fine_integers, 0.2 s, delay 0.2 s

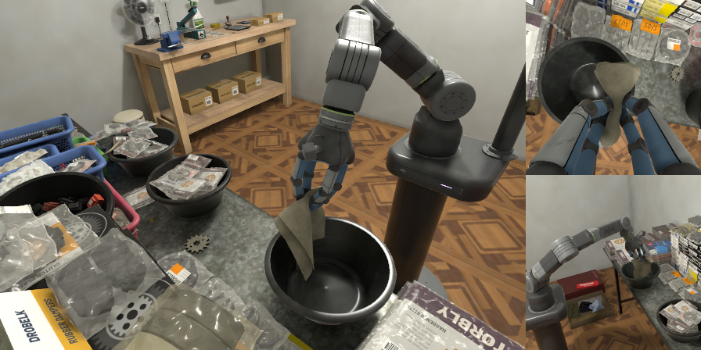R 626 -16 209, 37 -2 -93, -48 -86 -17, 0, tips 0 -7 148, 11 3 148, 2 10 148, -9 -1 146. Camera 987 262 593, -54 -62 -57, -71 70 -7
62605,-1604,20908,-29066,7951,-5652,44,0,-654,14805,1127,335,14838,200,990,14776,-859,-113,14634

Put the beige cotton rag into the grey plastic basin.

63081,3373,11226,-29100,6847,-5615,0,0,2803,12050,-3472,33,10685,-27,-3360,10740,3194,-5,10976
